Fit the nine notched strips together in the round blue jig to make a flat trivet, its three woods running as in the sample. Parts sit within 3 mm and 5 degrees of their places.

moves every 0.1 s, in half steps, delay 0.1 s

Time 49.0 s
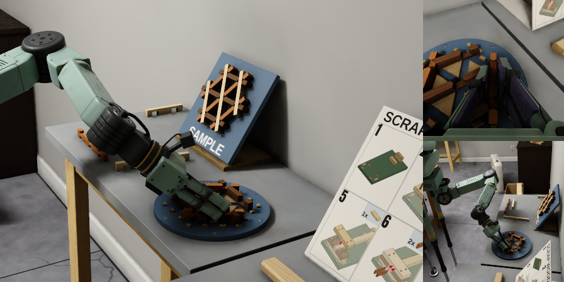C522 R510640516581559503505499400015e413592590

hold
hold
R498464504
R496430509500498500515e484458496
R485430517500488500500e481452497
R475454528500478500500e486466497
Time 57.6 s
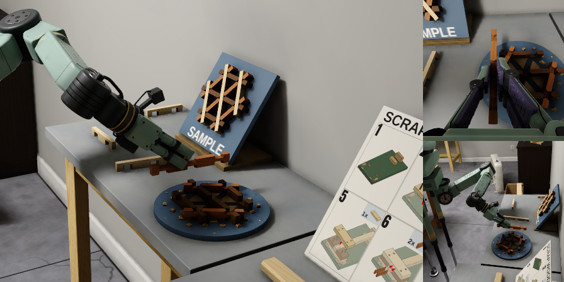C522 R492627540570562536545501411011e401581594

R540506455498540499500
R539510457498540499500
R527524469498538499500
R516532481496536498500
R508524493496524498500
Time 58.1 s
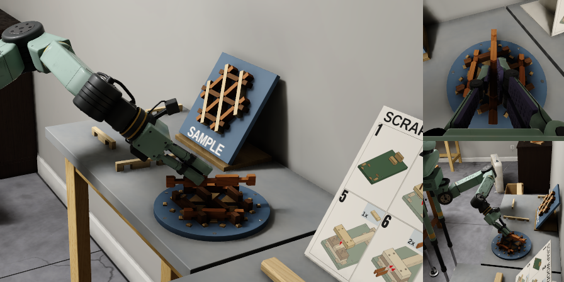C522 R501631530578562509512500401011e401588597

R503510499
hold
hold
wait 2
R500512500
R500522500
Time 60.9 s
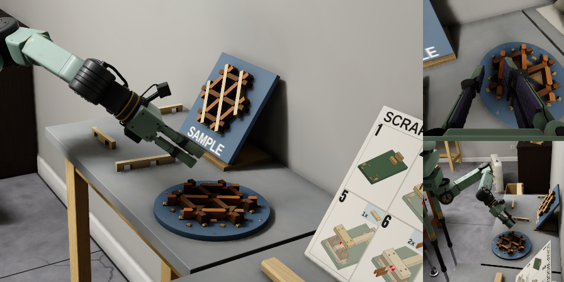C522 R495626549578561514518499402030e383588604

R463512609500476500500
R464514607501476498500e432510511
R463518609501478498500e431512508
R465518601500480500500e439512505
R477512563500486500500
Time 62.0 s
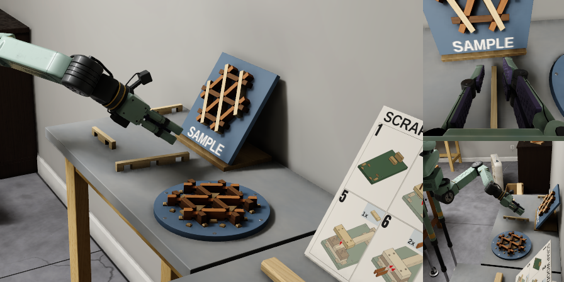C522 R482631586572560535544500410030e359593608

R501500498
hold
hold
hold
R498522499
R499542497
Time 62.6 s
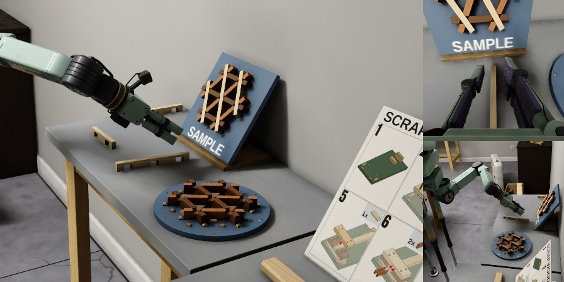C522 R482631586572560535544500410030e359593608

R501546498
R500538500
R500532500
R500528500
R500518500
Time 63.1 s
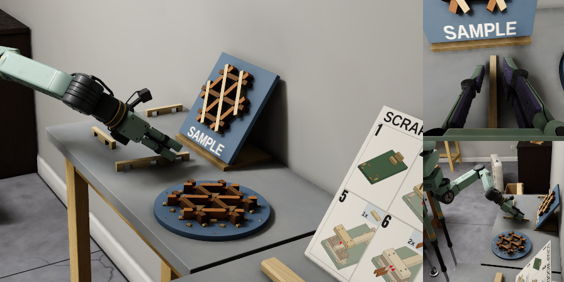C522 R482642586572560535544500410030e360599610

hold
hold
R500500500500500500470
hold
hold
hold
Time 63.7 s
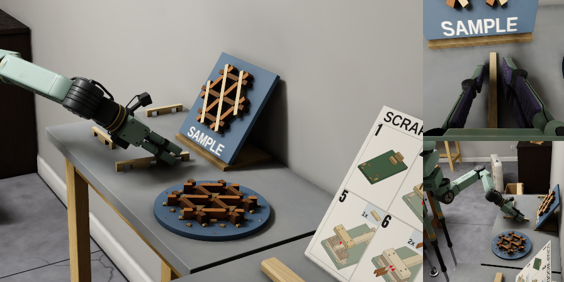C522 R482643586572560535544500410026e360601610

hold
hold
hold
hold
hold
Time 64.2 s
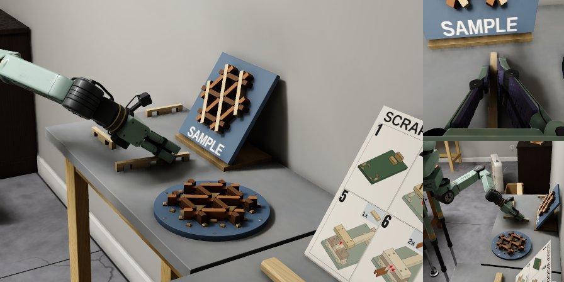C522 R482643586572560535544500410011e360601610

hold
R500464500e498468495
R503428495500498500500
R514420476502492501500
R530436454500484500500
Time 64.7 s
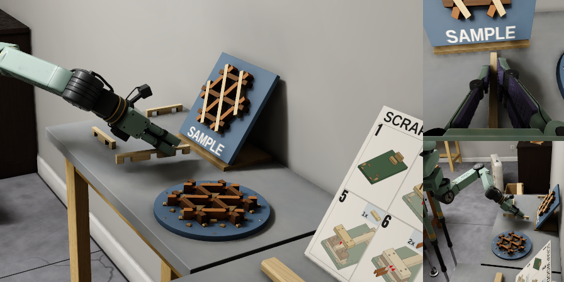C522 R482636585572560535544500410011e360596609

R545462433500476500500
R553480417500470500500e647456457
R556492412502468501500e655460441
R557494410502468501500
R556500412500468500500
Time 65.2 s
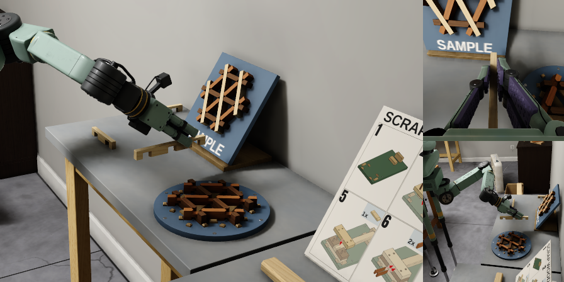C522 R494626568562560550563500422011e391584600

R557504410500468500500
R557508410500470500500
R552512414501470498500
R542526429499472497500
R531540448499474497500e564520422
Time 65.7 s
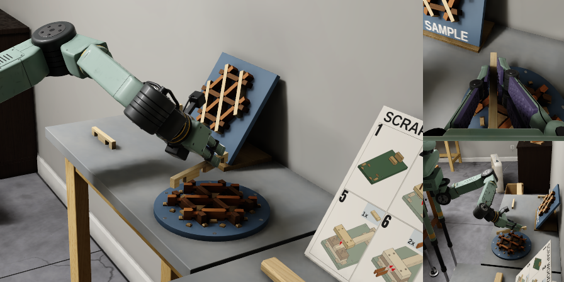C522 R509628544545560566583500444011e426584575

R516532477499484497500e531508457
hold
hold
hold
hold
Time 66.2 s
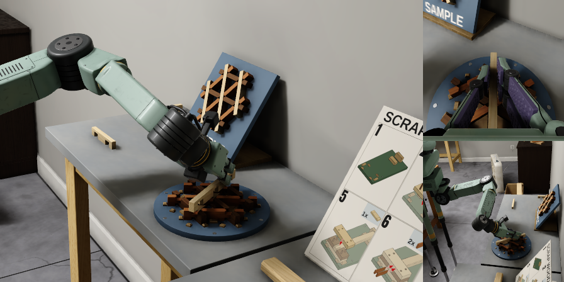C522 R513633538537560571589499455011e434587564

hold
R500510500
R500522500500498500500
R500526500
R500524500
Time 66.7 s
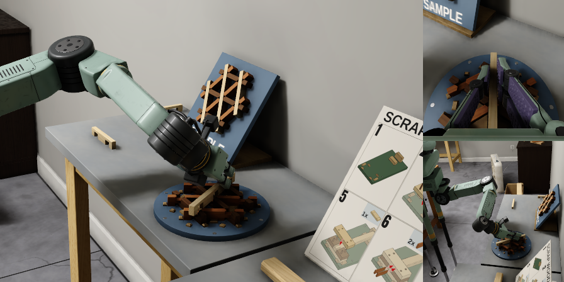C522 R513636538537560571589499455011e434588564

R500522500
R500520500e502498496
R500514500e499492497
hold
hold
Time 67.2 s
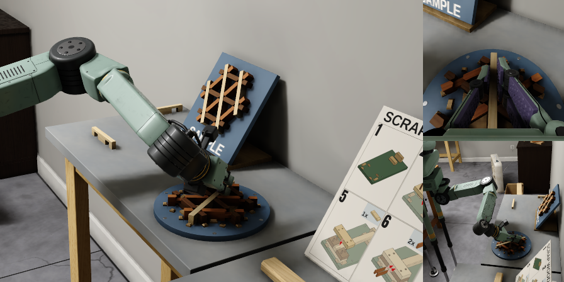C522 R513640538537559572589498455011e435589564

R500504500499500502510
R500504500499500502504
hold
hold
hold
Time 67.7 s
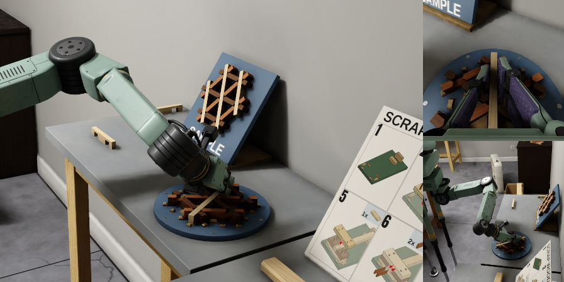C522 R513641538536560572590499455014e435589564

hold
R498466504
R493432510500498500516
R470426532500488500500
R448450554500478500500
R435476572500472500500
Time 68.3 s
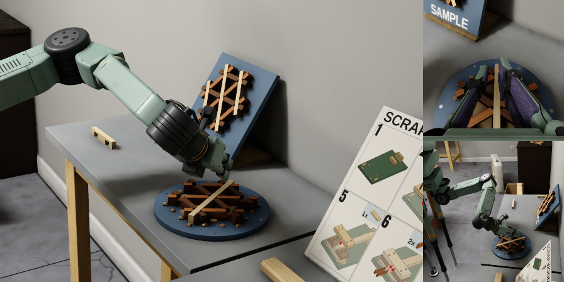C522 R510630541534560573591499459018e432583565

R427490582499468502500e457474541
R421496586501466503500e452464538
R422498584501466503500e452472538
R422500584499466502500e452480538
R421502586499464502500e447478538
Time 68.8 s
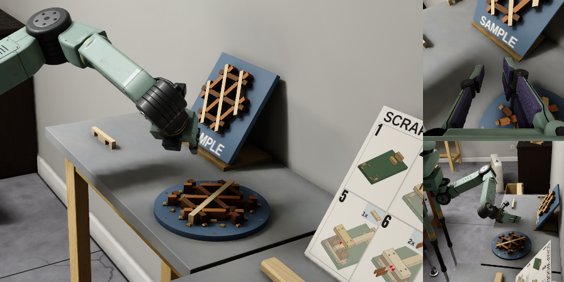C522 R491626561513560579599499485030e420576576

R422502584502466501500e445476533
R420504583502466501500e444478532
R420506583499466502500e444484532
R422506584499466502500e444488532
R422508584500466500500e443492529
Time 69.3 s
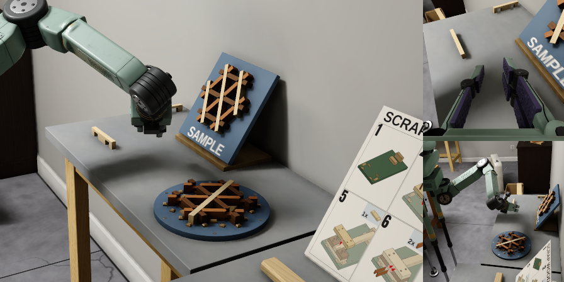C522 R470627584488560579599500515030e405570586

R423508582500466500500e444494528
R423508582500466500500
R422510584499466502500
R420512583499466502500
R428510576500470500500
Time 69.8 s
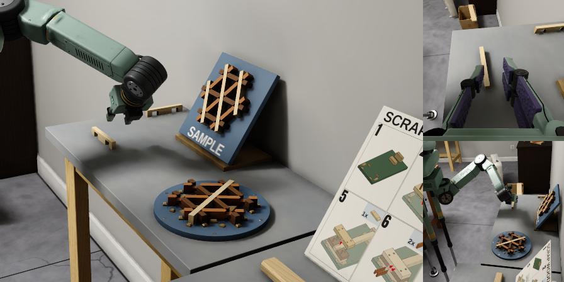C522 R449630606465560571590500545030e389569594

R457504545500482500500
R486502515
hold
R501500498502500501500
hold
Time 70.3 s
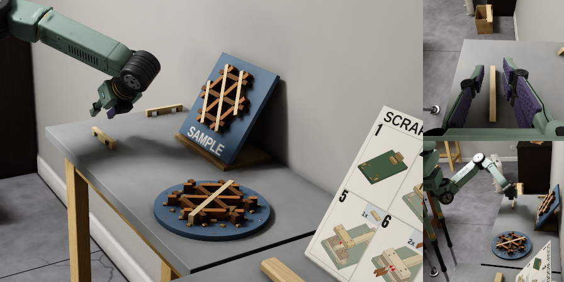C522 R439631616455561565582500557030e382570597

R500502500
R500520500
R498540499
R498544499
R501538498
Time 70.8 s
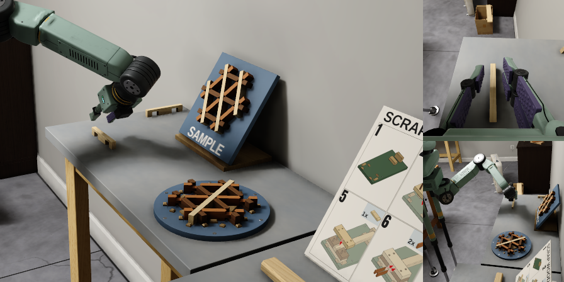C522 R439635616454560566582500557030e383572598

R501532498
R500530500
R500520500
hold
hold
